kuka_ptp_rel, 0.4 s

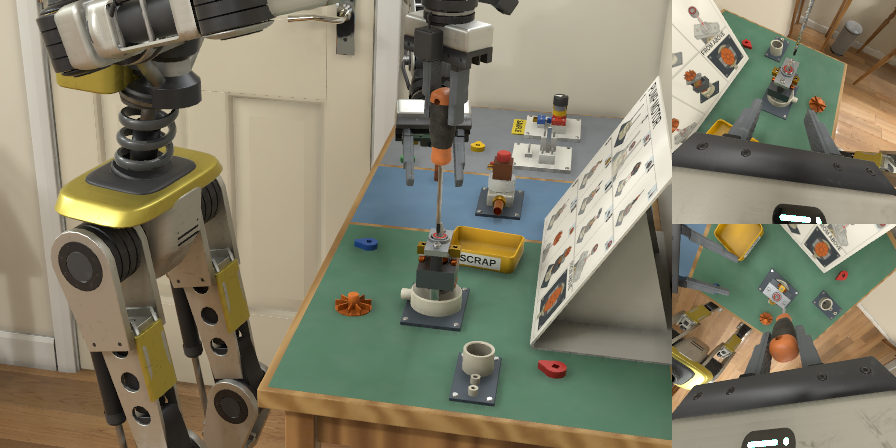R joints 109 17 -95 74 -73 95 -9, 498 -64 304, 0 0 -100, 91 -41 0, 32. L joints 91 54 -112 117 -100 19 1, 443 65 156, 34 -71 -61, -90 -43 1, 60. Torso joints 472. Base. Camera 944 -1324 753, -39 82 -42, 90 43 1

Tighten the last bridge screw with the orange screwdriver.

R: PTP_REL {A1 -2.54, A2 0.53, A3 4.28, A4 0.71, A5 -3.45, A6 2.13, A7 -47.31}
R: GRIP(22.4)
L: PTP_REL {A1 0.00, A2 0.00, A3 0.01, A4 0.04, A5 -0.12, A6 0.02, A7 0.11}
